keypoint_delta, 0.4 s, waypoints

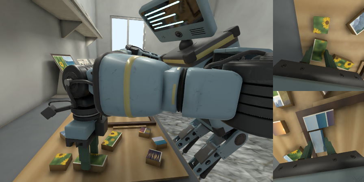R -120 253 639, 0 100 0, 99 0 14, 38. L -113 259 278, 0 100 0, 10 0 100, 38. Base. Camera 291, 1 25 97, 100 -4 0

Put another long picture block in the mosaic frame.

R496501503508501500492501498 L500501500499499491501499508
